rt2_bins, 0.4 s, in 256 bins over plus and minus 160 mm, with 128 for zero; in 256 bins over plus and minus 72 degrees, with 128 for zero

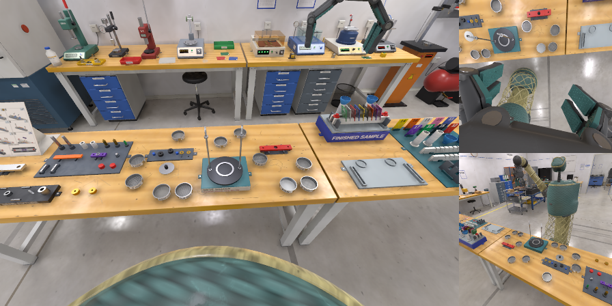R 631 -63 652, 0 0 -100, 0 -100 0, 112. Base. Head 18 46. Camera 125 23 782, 66 22 -72, 31 -95 0

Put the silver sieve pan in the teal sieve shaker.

0 129 130 128 128 128 128 0 146 129 144 128 128
